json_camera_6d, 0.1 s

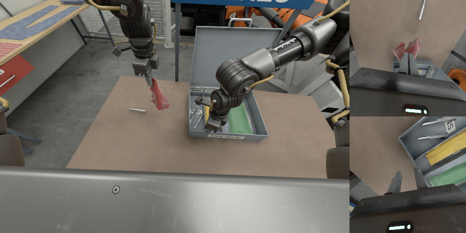R 161 52 559, -1 53 85, 41 -77 48, 33. L -102 -143 496, 0 53 85, 19 -83 52, 2. Base. Head 2 58. Camera 1494, 0 -53 -85
{"right": {"position": [0.161, 0.052, 0.559], "rotation": [-0.912, -0.355, 0.208, 0.411, -0.773, 0.483], "gripper": 0.033}, "left": {"position": [-0.102, -0.143, 0.496], "rotation": [-0.982, -0.162, 0.097, 0.189, -0.833, 0.521], "gripper": 0.002}, "base": [0.000, 0.000, 0.000], "head": [0.036, 1.013]}

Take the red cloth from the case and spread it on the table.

{"right": {"position": [0.159, 0.051, 0.559], "rotation": [-0.912, -0.351, 0.211, 0.410, -0.773, 0.484], "gripper": 0.033}, "left": {"position": [-0.104, -0.144, 0.499], "rotation": [-0.982, -0.159, 0.099, 0.188, -0.832, 0.522], "gripper": 0.000}, "base": [0.000, 0.000, 0.000], "head": [0.038, 1.013]}
